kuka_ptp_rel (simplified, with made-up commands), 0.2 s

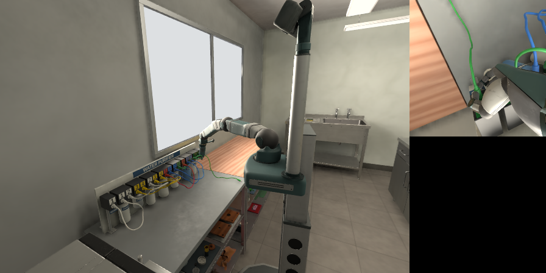R joints 39 79 40 37 -146, 645 -512 175, 39 -75 -54, -1 58 -81, 3, tips 20 35 106, 18 60 108, 6 45 63. Torso joints 794. Base. Camera -5 1002 768, 37 -90 -25, -93 -37 -4

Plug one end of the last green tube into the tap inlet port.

PTP_REL {A1 -0.13, A2 -0.10, A3 0.10, A4 -0.03, A5 0.12}
GRIP(12.2)
SET_thumb({thumb_x -0.6, thumb_y -8.6, thumb_z 1.3})
SET_index({index_x -0.2, index_y 8.2, index_z -0.4})
SET_middle({middle_x 0.0, middle_y -1.0, middle_z 2.9})
